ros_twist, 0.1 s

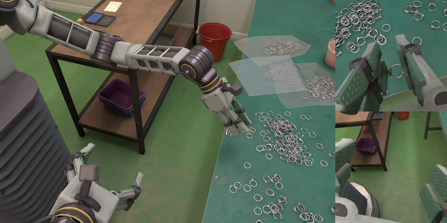R 551 -69 239, -15 86 -48, 92 -6 -39, 98. L 789 255 97, 68 -13 -72, -11 -99 8, 22. Camera 743 -287 700, -21 64 -74, 95 32 0

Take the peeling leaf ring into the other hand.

right_twist: {linear: {x: 0.123, y: 0.073, z: -0.053}, angular: {x: -0.01, y: -0.15, z: -0.19}}
right_gripper: {position: 0.088}
left_twist: {linear: {x: 0.008, y: -0.075, z: 0.022}, angular: {x: -0.74, y: 0.09, z: -0.09}}
left_gripper: {position: 0.017}
